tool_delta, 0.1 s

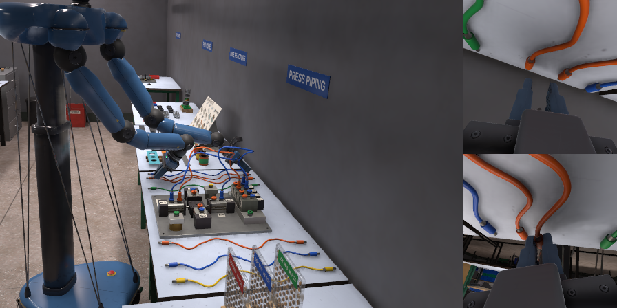R -306 723 1959, -59 80 10, 23 28 -93, 12. L 124 709 2092, 71 68 15, -33 14 93, 24. Base. Camera 1559, 2 29 96, 100 -7 0

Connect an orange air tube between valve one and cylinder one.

R493505504510499495488 L505480500499494519500 B500500500
